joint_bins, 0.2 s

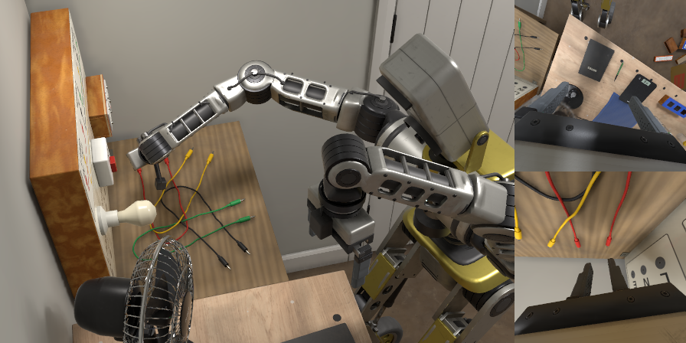R joints 101 55 -121 63 64 -86 100, 495 -592 90, -9 -68 -73, 99 0 -13, 28. L joints 151 12 -131 49 -33 115 -153, 436 162 472, 0 0 -100, 0 100 0, 110. Torso joints 360. Base. Camera 870 705 1367, -33 -61 -72, -87 50 -2

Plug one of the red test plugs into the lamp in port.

105 112 131 84 128 143 140 66 128 128 128 128 128 128 128 255 128 128 128 128
